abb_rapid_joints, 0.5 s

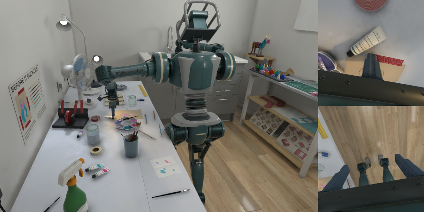R joints 98 20 -85 87 -83 98 -113, 478 -52 266, 0 0 -100, 0 -100 0, 110. L joints 87 110 -121 118 73 -60 100, 213 493 16, -1 1 -100, 100 -4 -1, 0. Torso joints 350. Base. Camera -1113 500 685, 88 -22 -42, -23 -97 3
T_ROB_R: MoveAbsJ [98.3,20.3,-85.1,86.6,-82.7,98.1,-112.9], vmax, fine, tool0;
T_ROB_R: g_MoveTo 110.0;
T_ROB_L: MoveAbsJ [86.8,110.2,-120.9,117.9,73.2,-60.3,99.9], vmax, fine, tool0;
T_ROB_L: g_MoveTo 0.0;
Set_torso [349.8];
Set_base [0.0,0.0,0.0];

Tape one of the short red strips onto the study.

T_ROB_R: MoveAbsJ [98.4,20.0,-85.1,86.1,-82.6,98.3,-113.0], vmax, fine, tool0;
T_ROB_L: MoveAbsJ [87.7,109.2,-123.4,117.1,71.7,-58.9,101.0], vmax, fine, tool0;
T_ROB_L: g_MoveTo 0.5;
Set_torso [348.5];
Set_base [-0.1,0.0,0.0];
